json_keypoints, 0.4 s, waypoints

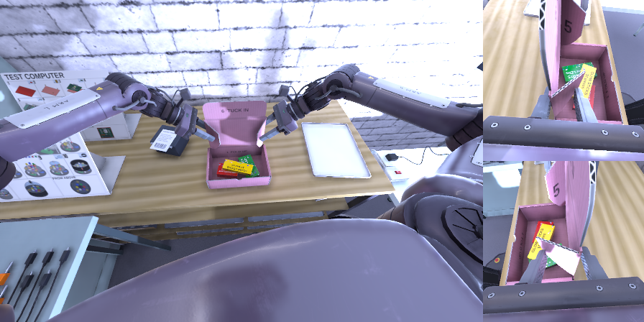R 505 -228 170, 18 72 -67, 97 -24 0, 53. L 553 -45 170, -19 -72 -67, -97 26 1, 32. Base. Head -18 56. Camera 125 -24 608, 53 -17 -83, -31 -95 0
{"right": {"points": [483.8, -314.0, 250.7, 469.7, -219.1, 169.9, 540.5, -236.6, 169.9]}, "left": {"points": [576.1, 40.7, 250.1, 527.4, -38.5, 169.8, 578.1, -52.0, 169.5]}, "base": [0.0, 0.0, 0.000], "head": [-0.314, 0.976]}

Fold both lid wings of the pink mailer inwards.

{"right": {"points": [486.4, -311.2, 250.8, 487.5, -219.9, 170.1, 528.6, -230.2, 170.2]}, "left": {"points": [575.8, 37.1, 251.0, 543.8, -46.3, 170.2, 563.5, -51.4, 170.2]}, "base": [0.1, 0.1, 0.000], "head": [-0.305, 0.978]}
